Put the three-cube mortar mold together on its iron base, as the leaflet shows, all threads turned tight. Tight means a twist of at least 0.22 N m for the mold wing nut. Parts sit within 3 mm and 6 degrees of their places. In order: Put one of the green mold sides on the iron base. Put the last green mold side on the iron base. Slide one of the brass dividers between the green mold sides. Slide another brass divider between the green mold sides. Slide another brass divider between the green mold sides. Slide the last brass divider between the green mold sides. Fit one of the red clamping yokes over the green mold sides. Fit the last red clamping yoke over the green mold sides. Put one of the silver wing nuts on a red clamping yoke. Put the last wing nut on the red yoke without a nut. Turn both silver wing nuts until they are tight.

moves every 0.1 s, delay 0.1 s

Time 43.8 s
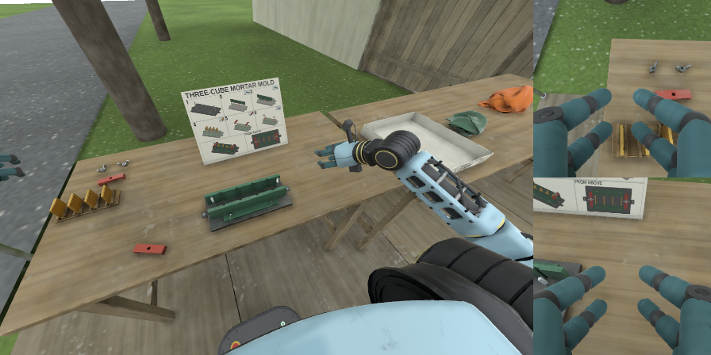C549 R551596360463564567587500549030t519477631i519523632m481523631r481477631e616583265 L322588336472572564592501540019t519518631i519483631m481483631r481517631e384565242

hold
hold
R501498499 L500509499
R501497500 L500519499
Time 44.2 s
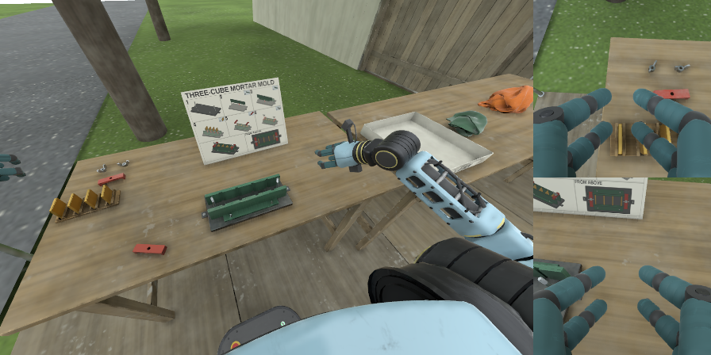C549 R551596360463564567587500549030t519477631i519523632m481523631r481477631e616583265 L322588336472572564592500540019t519518631i519483631m481483631r481517631e384565242

L500535499
L500545499
L500552499
L500552499
